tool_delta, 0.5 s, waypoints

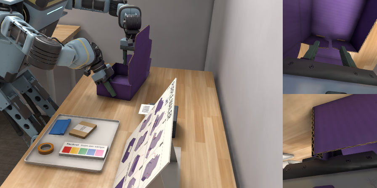R -93 631 1263, 53 83 -15, 30 -2 95, 15. L -23 574 1486, 0 100 -1, -95 1 32, 60. Base. Camera 656, 2 45 89, 100 -4 0

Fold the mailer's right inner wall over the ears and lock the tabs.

R496501498502496500498 L499499506499499500501 B500500500
